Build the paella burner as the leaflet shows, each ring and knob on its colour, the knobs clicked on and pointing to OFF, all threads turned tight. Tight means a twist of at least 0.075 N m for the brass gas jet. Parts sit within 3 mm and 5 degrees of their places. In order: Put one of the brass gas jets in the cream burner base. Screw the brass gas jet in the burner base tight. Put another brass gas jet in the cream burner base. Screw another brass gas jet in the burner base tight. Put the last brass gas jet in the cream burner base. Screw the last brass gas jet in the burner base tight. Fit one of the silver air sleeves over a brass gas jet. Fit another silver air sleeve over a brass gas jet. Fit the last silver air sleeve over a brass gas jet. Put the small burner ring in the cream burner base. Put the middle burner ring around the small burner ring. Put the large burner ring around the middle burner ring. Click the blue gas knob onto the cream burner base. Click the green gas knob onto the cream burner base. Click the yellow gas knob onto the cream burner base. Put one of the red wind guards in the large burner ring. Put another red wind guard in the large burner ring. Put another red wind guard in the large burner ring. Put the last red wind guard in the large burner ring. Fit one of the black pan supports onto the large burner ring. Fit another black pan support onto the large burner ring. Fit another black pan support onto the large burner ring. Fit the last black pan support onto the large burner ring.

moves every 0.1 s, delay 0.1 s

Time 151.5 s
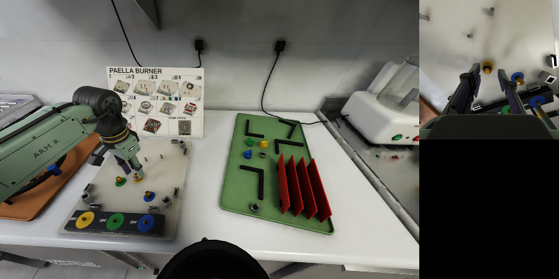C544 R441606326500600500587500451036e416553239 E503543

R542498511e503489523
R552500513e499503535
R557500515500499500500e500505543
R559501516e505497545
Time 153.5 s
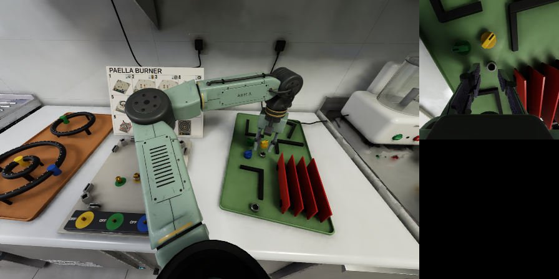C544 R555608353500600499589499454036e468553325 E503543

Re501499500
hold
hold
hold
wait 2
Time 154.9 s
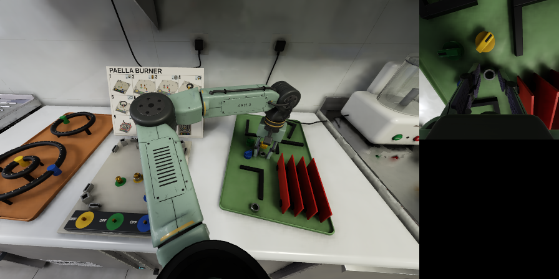C544 R555617353500600500589500454036e469556326 E503543

hold
R500499500500500500464
hold
R500500500
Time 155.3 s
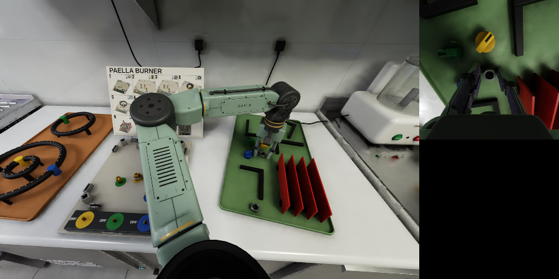C544 R555617353500600500589500454032e469556326 E503543

hold
hold
hold
hold
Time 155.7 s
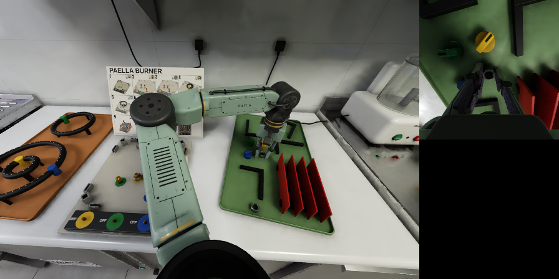C544 R555617353500600500589500454023e469556326 E503543

hold
hold
hold
R500495500
R499489500
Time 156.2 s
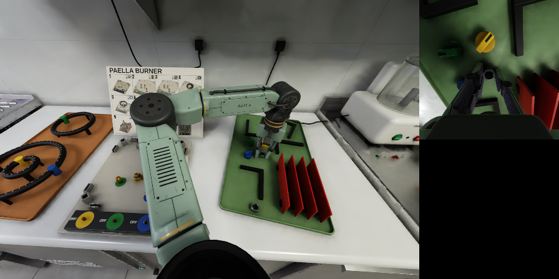C544 R555617353500600500589500454023e469556326 E503543

R496480499e498488495
R491475498e493485492
R478476495
R465481492
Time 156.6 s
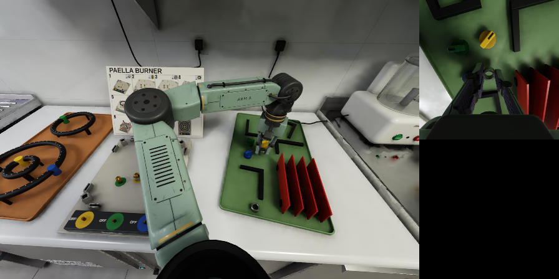C544 R553609352500600501589501454023e467552324 E503543

R452489488499499500500e459498475
R443496486e452501468
R439500485e451504463
R438500485e453507460
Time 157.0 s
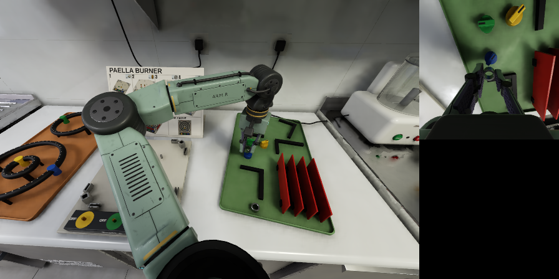C544 R534604348500600501589500455023e450551314 E503543

R437500485e455510456
R438500485e460511454
R437501485500499501500e463512451
R438501485e468512450
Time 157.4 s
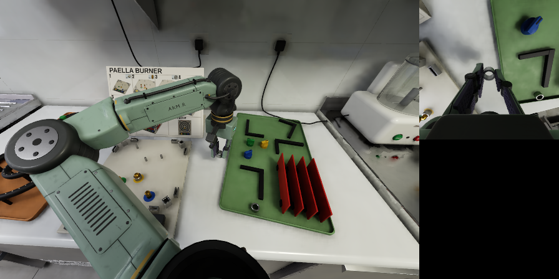C544 R507604342501600501589500455023e430555295 E503543

R437501485e472514448
R436500485e478505444
R438500485e485495443
R438500485499499501500e488500447
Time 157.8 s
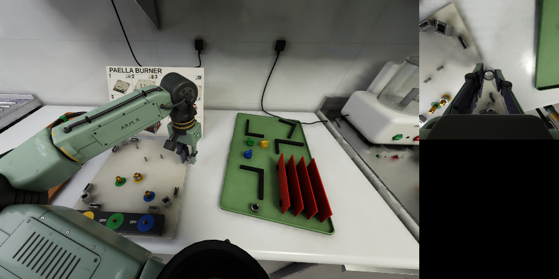C544 R480604336500600501590500456023e418559272 E503543

R437500485e492502450
R439500486e497494452
R439500485e499498457
R439500485e499506463
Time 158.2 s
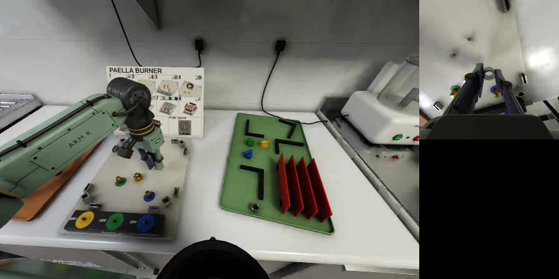C544 R454604329500600500590500457023e414559249 E503543

R445502487e500508473
R453501490500499501500e503496478
R467500493e505487484
R480499496e504489491
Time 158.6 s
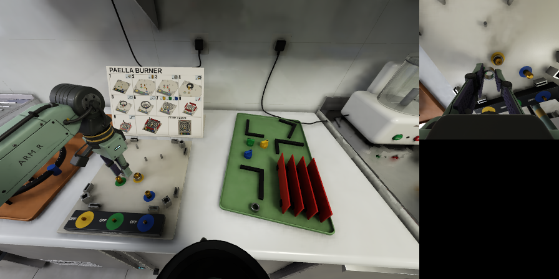C544 R430604324500600500590500457023e414560236 E503543

R491500498
R497500500500500500500
R500500500
hold
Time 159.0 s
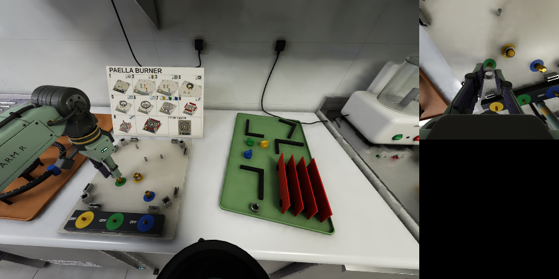C544 R424604323500600500590500457023e415557234 E503543

hold
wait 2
R501504500
R501509500
R501513500
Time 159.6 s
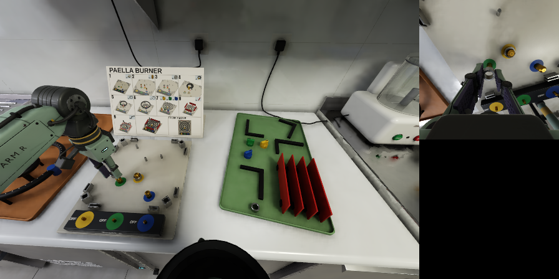C544 R424605323500600500590500457023e415558234 E503543

R500515500
R500515500
R500514500e499504500
R500511500
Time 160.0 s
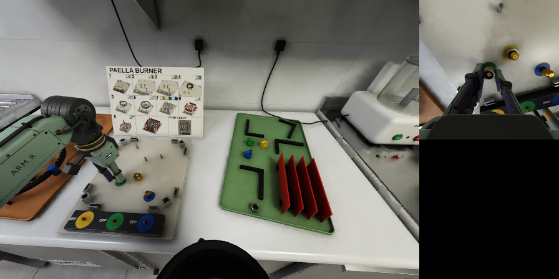C544 R425611323500600500590500457023e414561234 E503543

R500507500
R500504500
hold
hold
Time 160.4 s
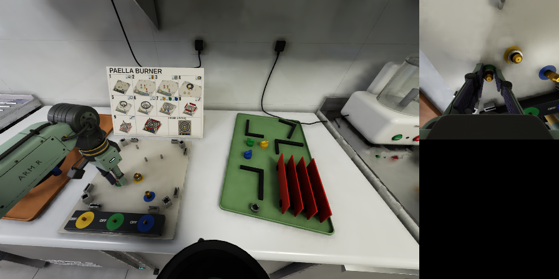C544 R425615323500600500590500457023e414562233 E503543

R500500500500500500510
hold
hold
hold
hold
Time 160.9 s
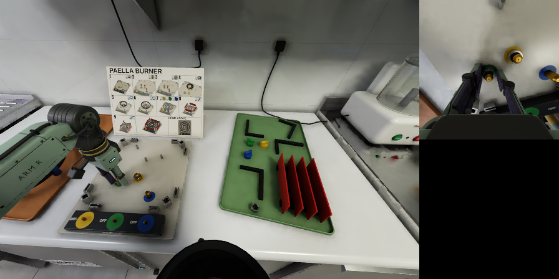C544 R425615323500600500590501457033e414562233 E503543

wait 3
R500496500
R500491500500500500503
R500483500
R500476500
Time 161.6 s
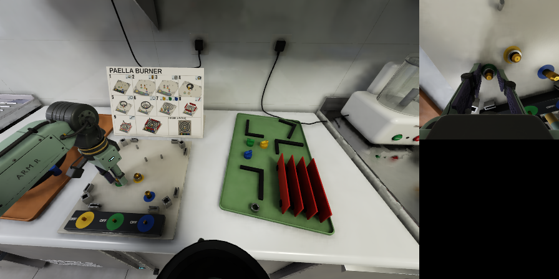C544 R425613323500600500590500457033e414562233 E503543

R500473500e504484503
R500474500
R500480500
R500487500
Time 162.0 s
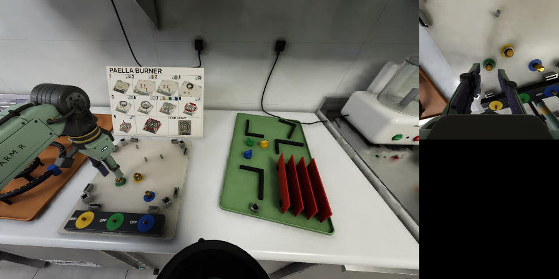C544 R424602323500600500591501458036e415556234 E503543

R500494500
hold
hold
hold
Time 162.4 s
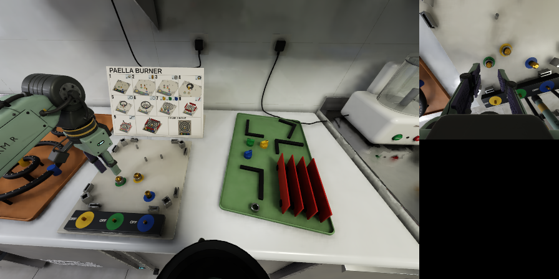C544 R425598323500600500590500457036e415555234 E503543

hold
B500503500
B500507500
B501511500
B501514500
B501518500
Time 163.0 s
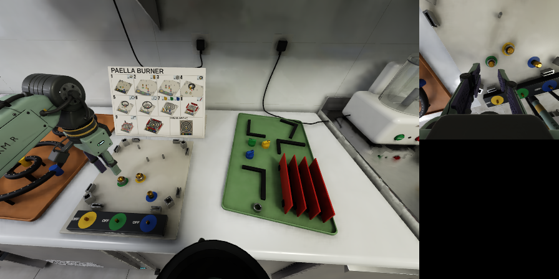C544 R425598323500600500590501457036e416555234 E503543

B500522500
B500524500
B501527500
B501530501
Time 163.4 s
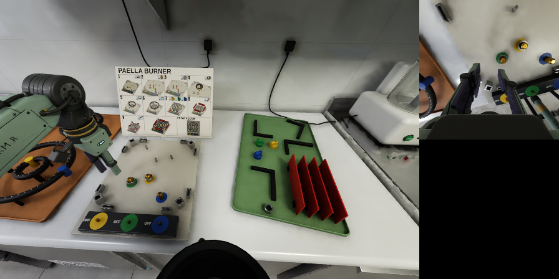C544 R425598323500600500590501457036e416555234 E503543

B501533501
B501535500
B501538500
B501540500
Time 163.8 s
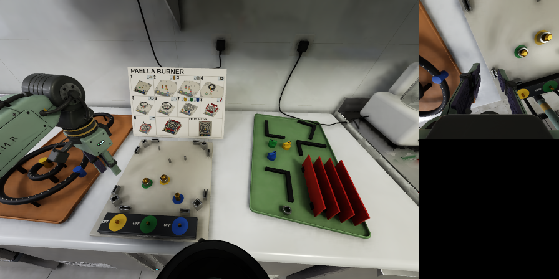C544 R425598323500600500590501457036e415555234 E503543

B502541500
B502542500
B501544501
B501544501
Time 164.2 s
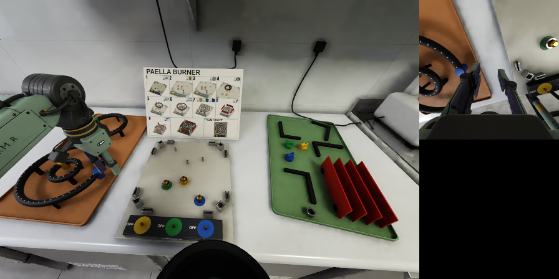C544 R425598323500600500590501457036e415555234 E503543

B501544500
B502545500
B502546500
B502546501
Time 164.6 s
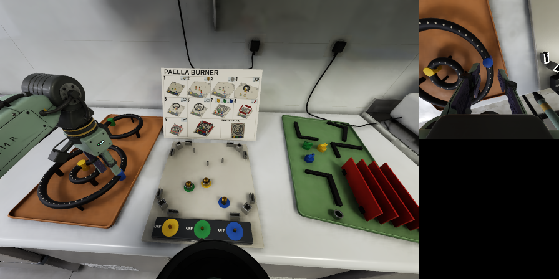C544 R425598323500600500590501457036e415555234 E503543

B501543500
B501543500
B501542500
B501540501
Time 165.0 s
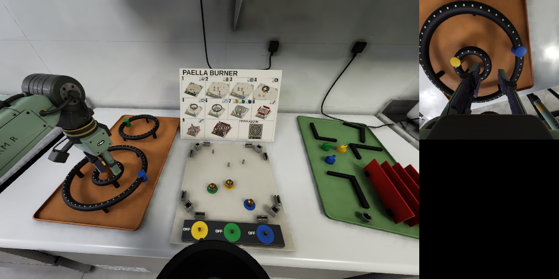C544 R425598323500600500590501457036e415555234 E503543

B501538500
B501536500
B502535500
B501533501
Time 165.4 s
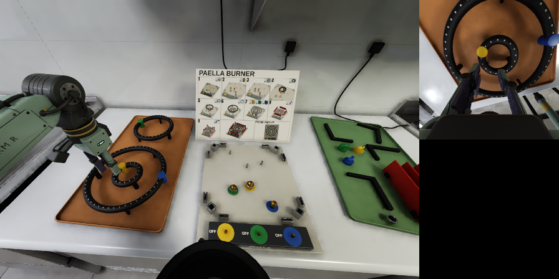C544 R425598323500600500590500457036e415555234 E503543

B501530500
B501526500
B501522500
B501520500
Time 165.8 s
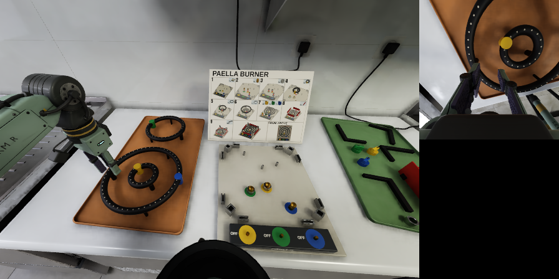C544 R425598323500600500590500457036e416555234 E503543

B500517500
B500513500
B500509500
B500505500
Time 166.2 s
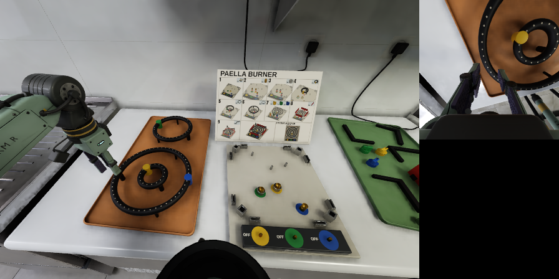C544 R425598323500600500590500457036e416555234 E503543

hold
hold
hold
E497500
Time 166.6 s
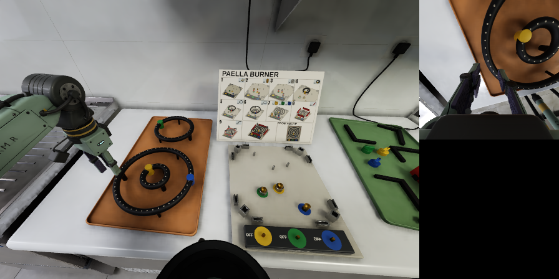C544 R425598323500600500590500457036e416555234 E503543

E479500
E449500
E415500
E389500
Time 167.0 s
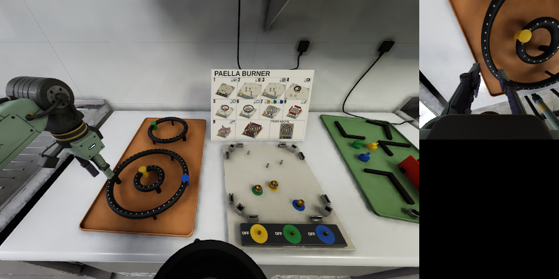C544 R418598317500600500593500464036e415555228 E499543

E377500
E385500
E409500
E445500
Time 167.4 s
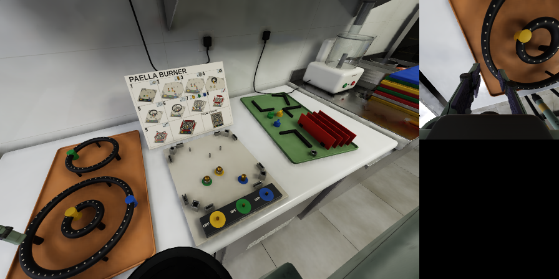C544 R386598268499600500599500512036e425555188 E471543

hold
hold
hold
hold
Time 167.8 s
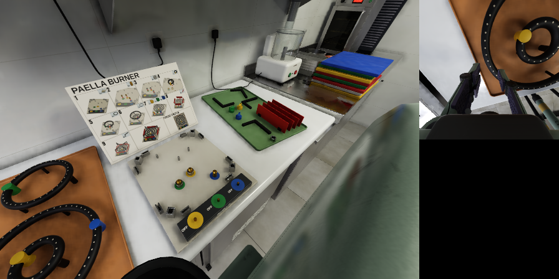C544 R380598246499600500595500530036e434555175 E460543

hold
hold
R505500504
R513500509
R524500516
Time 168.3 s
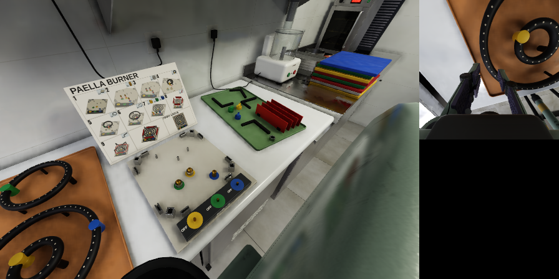C544 R382598247499600500595500531036e434555175 E460543

R534500523500501500500e502493501
R543500530e500489505
R549500534500501499500e497489507
R552500536e493488511
